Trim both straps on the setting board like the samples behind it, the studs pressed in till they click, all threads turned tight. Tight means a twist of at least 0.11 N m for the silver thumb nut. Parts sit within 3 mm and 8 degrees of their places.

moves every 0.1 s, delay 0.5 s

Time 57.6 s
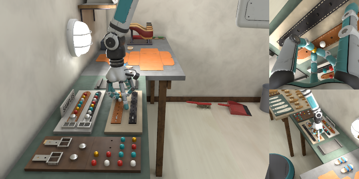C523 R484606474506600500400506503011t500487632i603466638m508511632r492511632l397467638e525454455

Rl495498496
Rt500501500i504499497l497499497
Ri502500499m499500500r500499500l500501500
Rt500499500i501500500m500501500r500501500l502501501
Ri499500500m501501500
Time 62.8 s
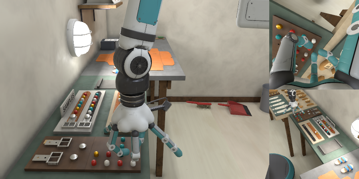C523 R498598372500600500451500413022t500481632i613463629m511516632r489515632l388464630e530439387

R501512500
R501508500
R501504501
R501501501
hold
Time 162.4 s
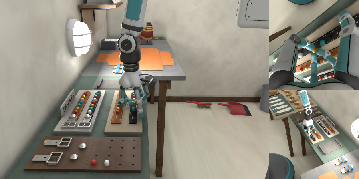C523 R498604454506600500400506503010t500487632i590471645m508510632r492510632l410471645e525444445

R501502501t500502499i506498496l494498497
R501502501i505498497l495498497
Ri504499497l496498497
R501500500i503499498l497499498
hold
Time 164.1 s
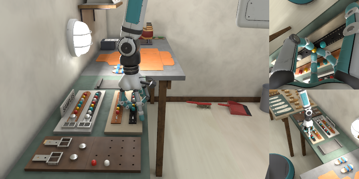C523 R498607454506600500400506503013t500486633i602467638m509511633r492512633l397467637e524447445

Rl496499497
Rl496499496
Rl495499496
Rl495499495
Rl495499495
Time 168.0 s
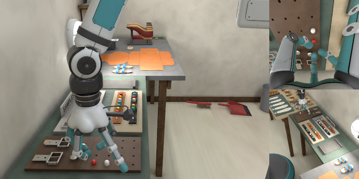C523 R471598373500600500414500449021t500481633i611464631m511515633r489515633l387463629e525449392

R501504501
Ri502499498
hold
Rm500501500
Rt500501500i501500499m499499500r501499500
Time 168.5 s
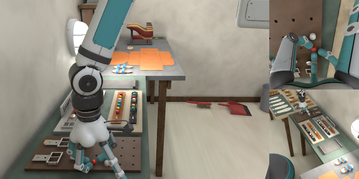C523 R471608373500600500414500449021t500481633i612464630m511515633r489515633l387463629e523458391

Rt500505500m497497500r503496500
hold
Rt500504500m497497500r502496500
Rt500504500m497496500r502496500
Rt500499500r499500500
Rt500500499m500500499r500499500
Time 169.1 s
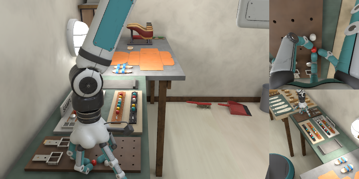C523 R471609373500600500414500449020t500482632i613463629m511515632r490515632l387463629e522460391

Rt500503498i497501503m499499498r502498498l502501501
Rt500506496i494502505m498497497r503496497l505502504
Rr503496496l506502505
R502499500t500505497i494502505m497496497r503496497l506502505
R502495500i494502505l506502505
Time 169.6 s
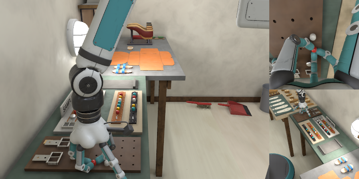C523 R471609373500600500414500449011t500486633i613463629m508511633r492511633l387463629e522459391

R501491500i494502505l506502505
R501485502i494502504l506502505
R503481505i494502504l506502504
R504481510500501500500i494502504l506502504
R506484517500503500500i493502504l507502504
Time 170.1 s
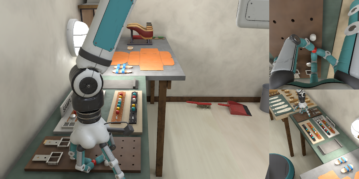C523 R471609373500600500414500449010t500488631i607466635m508511632r492511632l392465633e522460391

R509489524500504500500l507502504
R511493531500506500500
R514497540500508500500i496501502l505501502
R517498547500509500500
R518499552500510500500i497501501l503501501
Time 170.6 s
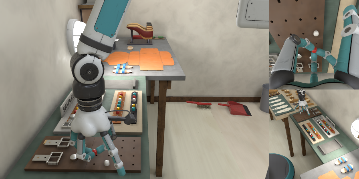C523 R472601376500600500413500450010t500488632i598468641m508511632r492511632l402468640e523452393

R519499553500511500500
R519499553500511500500i498501501
R519499553501511500500
R518499553501511500500
R518499553500510499500
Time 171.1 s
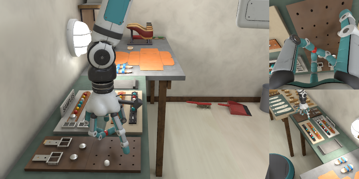C523 R478599396499600500407499462010t500488632i591470644m508511632r492511632l409470644e523445403

R519499553500510499500
R519500553501511498500
R518500552501511498500
R517500550500509498500
R515502542500507498500
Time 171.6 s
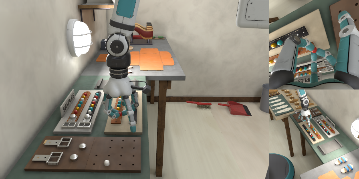C523 R487599425499600500402499482010t500488632i589471645m508511632r492511632l410471644e523440422

R512506532501504498500
R507511520501502498500
R503512510500501498500
R502508503
R501502501
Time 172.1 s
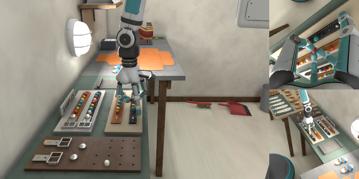C523 R497599455503600499400503501010t500488632i589471645m508511632r492511632l410471644e526440446

hold
hold
R501500500t500504497m498497498
R501502500t500503498m498498499r502497498
R502502500t500502498m499499499r502498498
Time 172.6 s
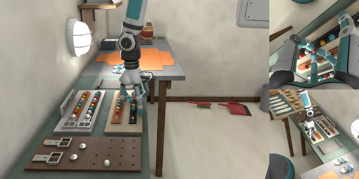C523 R499604460506600499400506503010t500488632i589471645m508511632r492511632l410471644e526445450

R502502500t500502499i502499499r502498499l498500500
R501502500i505498498m499499499l496499498
R501502501t500501499i507498496r501499499l495498497
R501502501i507498496l494498497
Ri506498496l494498497
R501501500i505498497m499500500l495498497
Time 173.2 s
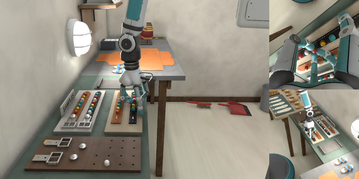C523 R499605460506600500400506503010t500487632i589471645m508511632r492511632l410471644e526445450

R501502500i504498497l496499497
Ri504499498
Rt500501500i503499498l497499498
hold
Ri501500499l498499499
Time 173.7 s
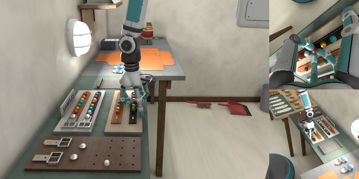C523 R499606460506600499400506503011t500487632i597469641m508511632r492511632l402468641e525447450

hold
Rt500501500r500499500l501500500
Rt500499500i500500501m500501500r500501500
Rm501501500
Rt500498500i499500501m501501500r499501500
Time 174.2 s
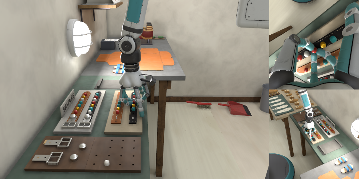C523 R499607460506600500400506503011t500487632i602467638m508512632r492511632l398467638e525447450

Rm501501500r499501500
Rt500497500m502503500r498503500
Rr498503500
hold
Rt500499500i503499497l497499498
Rt500499500
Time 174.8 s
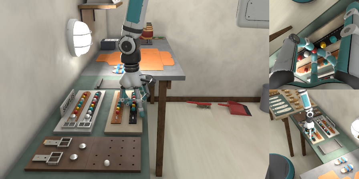C523 R499607460506600500400506503013t500486632i603467638m508512632r492512632l399467638e525447450

Ri503499498
hold
hold
hold
Ri500500499
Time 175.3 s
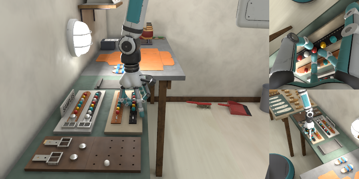C523 R499607460506600500400506503020t500483632i603467638m510515632r490515632l398467637e525447450

R501498500i501500499
R501494500500500501500i500500499
R501490500500500502500i503499497l496499497
R501486500500500503500i505498496r499500500l494498496
R501484497500500503500t500499500i506498495m501500500l494498496
R500484491500499503500i505498496l495499496
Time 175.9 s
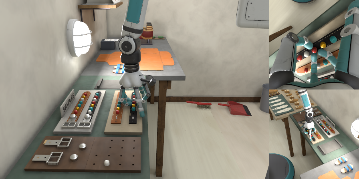C523 R499607460506600500400506503020t500482632i605466636m510515632r490515632l396466636e525447450

R498486484500498503500
R495490474500496502500t500500501l498500498
R494495466500494500500i501500499l497499497
R491497458500492500500
R490499453500490500500
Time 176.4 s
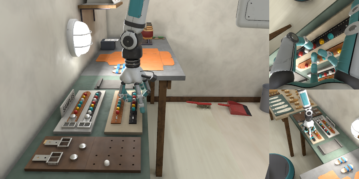C523 R499602460502600500400502503021t500482632i610464632m511515632r489515632l390464632e527442449

R490499450500489500500
R490499449500489500500
R489499448499489501500
R490499448499489500500
R490499449500489500500
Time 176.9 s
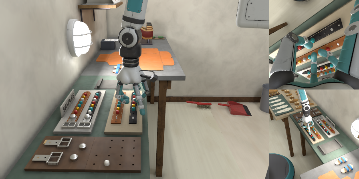C523 R495597444500600500400500494022t500481633i612463630m511515632r489515632l389464631e525437438

R489499449500490500500
R490499449499490500500
R490499449499489500500
R490499449499489501500
R489499450499490501500
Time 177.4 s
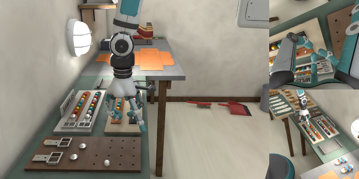C523 R490598416500600500403500474022t500481633i613463629m511515632r489515632l389464631e523438418

R491498455500493500500
R493499463500496500500
R496499479
R500499494
R501498501499500500500
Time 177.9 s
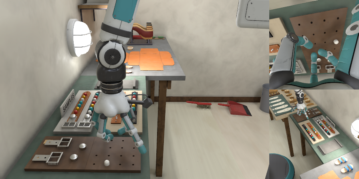C523 R484598388500600500411500455022t500481633i613463629m511515632r489515632l389464631e525442399

hold
hold
R501511501
R501522501
R501523501
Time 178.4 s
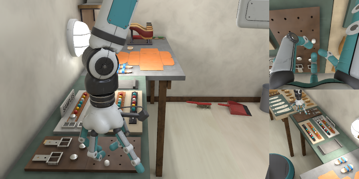C523 R480598372500600500414500449022t500481633i613463629m511515632r489515632l389464631e526445390

R500517500
R501512501
R502508501
R502504500
R501500500
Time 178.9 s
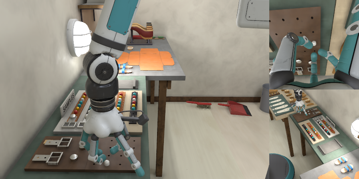C523 R480602373500600500414500449022t500481633i613463629m511515632r489515632l389464631e525450390

hold
Rt500499501
Rt500501501m499499501r501499501l498499498
Rt500504501m497497501r503497501
hold
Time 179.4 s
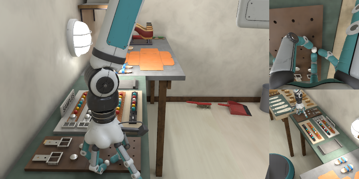C523 R480609373500600500414500449021t500482632i613463629m511515632r489515632l389464631e524455390

Rt500505500m497496500r503496500
Rt500505500m497496500r503496500
Rt500503500m497496500r503496500
Rt500501499m499499499r501499499
Rt500503497i497501503m498498497r502497497l501500501
Rt500506495i494502505m497496495r503496495l505501504
Ri494502505l508503507
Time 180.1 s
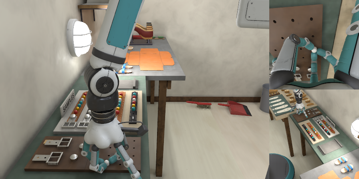C523 R480609373500600500414500449011t500487633i613463629m508511633r492511633l388464630e524455390

Ri494502505
R501496500i494502505l506502505
R501492500i494502505l506502505
R502487501i494502504l506502505
R502483504i494502504l505502504
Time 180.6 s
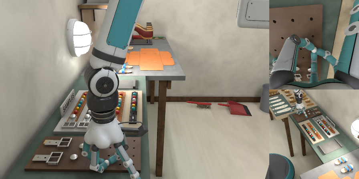C523 R480609373500600500414500449010t500488632i609465632m508511632r492510632l391464632e524455390

R503482508500502500500i494502504m497496497
R505483513500503500500i493502504
R507487519500504500500
R508492526500506500500
R510496534500509500500i497501502
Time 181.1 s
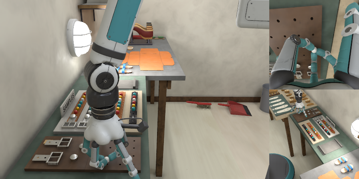C523 R480605373500600500414500449009t500488632i601467639m508511632r492510632l398467638e524453390

R513498540500511500500i496501502
R514499546500512500500
R515499549500512500500i499500500
R515499550500512500500i499500500
R515499550501513500500
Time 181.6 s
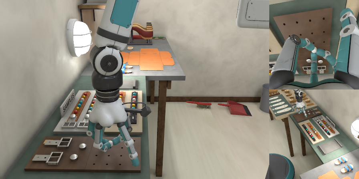C523 R483599383500600500410500456009t500488632i593470643m508511632r492510632l400468640e525444395

R515500550501513499500
R515499549500513498500
R514499548500512498500
R514500545501511498500
R511503537501508498500
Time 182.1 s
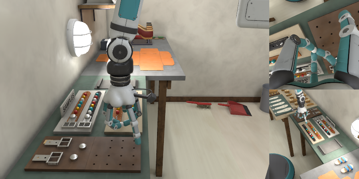C523 R490599408500600500403500478009t500488632i590470645m508511632r492510632l400468640e523440411

R509507528500505498500
R505511517500502498500
R503512508501501498500
R502507503
R501502501500500500500
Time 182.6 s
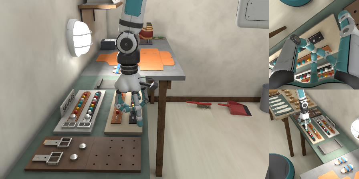C523 R496599434503600500400503500009t500488632i589471645m508511632r492510632l400468640e524439429

R501499500
hold
Rm497497498r503496498
R501500500t500504497i499501500m498497498r502497498
R501501500t500503498i500501500m498498499r502498499
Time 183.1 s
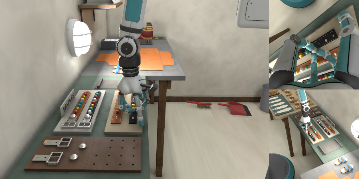C523 R498604440506600500400506503009t500488632i589471645m508511632r492510632l400468640e523443435

R501502500i502500499l499499499
R501502500t500502499i505498498m499498499l498499498
R501502501i506498497r501498499l496499497
R501502501i507498496l495498496
R501502500i506498496m499499499l493498495
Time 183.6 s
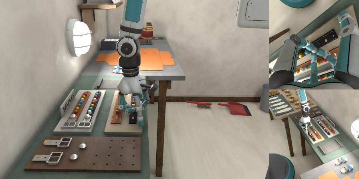C523 R498604440506600500400506503010t500488632i589471645m508511632r492511632l400468640e523444435

R501502500i506498497
R501502500i505498497l495498496
R501501501t500502499l496499497
Ri502499499
R501500500i502499499
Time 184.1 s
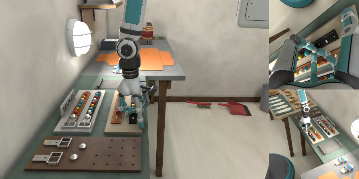C523 R498606440506600500400506503010t500487633i595469642m508511633r492511633l400468640e522445436

Rl498499498
Ri502500499
Rt500501499r501499499
Ri500500499m500499500l499500499
Rt500499500i498500501m500501500r500501500
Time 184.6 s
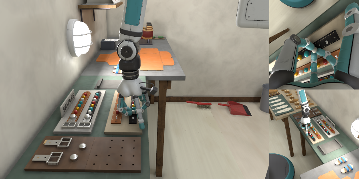C523 R498607440506600500400506503011t500487633i603467638m508511633r492511633l394466635e522446436

Ri499500501
Rt500499500m501501500r499501500l497499498
Rt500499500m501501500r499501500
Rt500497500m503503500r497503500
Rt500495499i503499498m504505500r496505500l497499497
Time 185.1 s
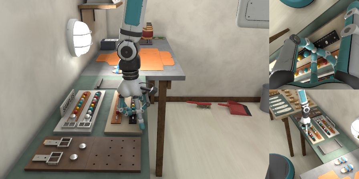C523 R498607440506600500400506503011t500487633i603467637m508511633r492511633l396466637e522446436

Ri505498495m503504500r496505500l495498496
Rt500498500r498503501l495498495
Ri504499496r500501500l495498496
Ri504499497l497499497
Rr501499500l498499498
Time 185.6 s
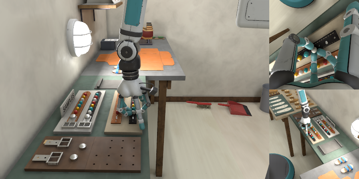C523 R498607440506600500400506503016t500484633i603466638m509513632r490513632l394466635e522446435

Ri505499496
Ri504499497
Ri504499496
R502498501i504499496
R502494501500500501500r500500501
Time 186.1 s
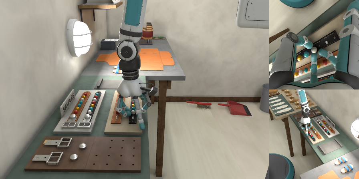C523 R498607440506600500400506503023t500481633i605466636m512516632r488516632l388464630e522446435

R501490500500500502500m499499501
R501486500500500503500m499499500
R502483500500500503500
R502477501500500503500
R502473501500500503500
R501481500
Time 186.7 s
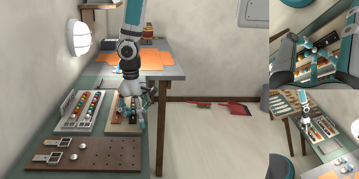C523 R498606440505600500400505503022t500481633i609465633m512516632r489515632l388463629e522445436

R501493500
hold
hold
Rm500500501
Rt500491506m505507507r495507506
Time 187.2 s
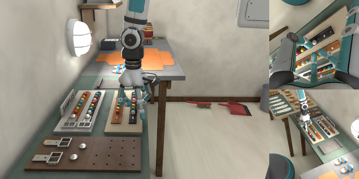C523 R498596440500600500400500503022t500481633i609465633m511515632r489515633l388463629e526435435

Rt500474514m518525516r482525515
Rt500449516m533545516r468545516
Rt500440508m534547508r466547508
Rt500455500
Rt500475496m514520495r485520495
